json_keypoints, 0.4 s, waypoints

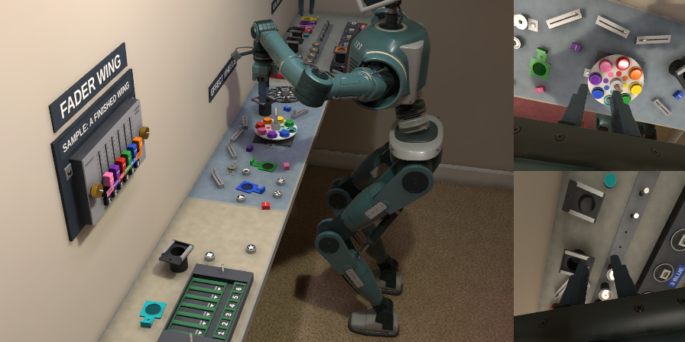R 399 -586 1018, 2 -11 -99, -86 -51 3, 32. L 380 262 1023, 0 0 -100, 2 -100 0, 32. Base. Camera -41 2045 1885, 21 -83 -53, -97 -24 0
{"right": {"points": [396.3, -573.0, 1137.7, 421.5, -572.3, 1017.5, 377.1, -599.0, 1019.2]}, "left": {"points": [380.2, 262.1, 1143.5, 380.6, 235.6, 1023.6, 379.7, 287.9, 1023.4]}, "base": [0.0, 0.0, 0.000]}

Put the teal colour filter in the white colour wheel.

{"right": {"points": [416.1, -666.3, 1130.3, 442.7, -685.3, 1012.0, 391.0, -688.9, 1012.3]}, "left": {"points": [379.6, 268.3, 1143.9, 379.4, 242.5, 1023.9, 379.8, 294.2, 1023.9]}, "base": [0.1, 0.1, 0.000]}
